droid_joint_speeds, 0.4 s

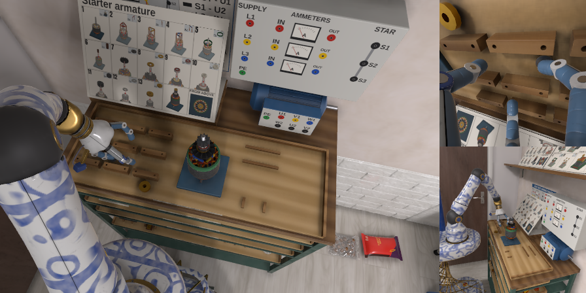R joints -28 30 11 109 -36 55 10, 449 172 46, 16 -38 -91, 62 76 -21, 75, tips 0 -46 147, 39 23 146, -40 23 147. Torso joints 506. Base. Camera 120 -158 797, 48 7 -87, 22 -97 4

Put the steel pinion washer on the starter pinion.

[0.16, -0.13, -0.07, 0.23, -0.06, -0.17, -0.11, 0.46, 0.000, 0.000, 0.000, 0.003, -0.001, 0.000, 0.000, 0.000, 0.000, 0.000, 0.000, 0.000, 0.000]
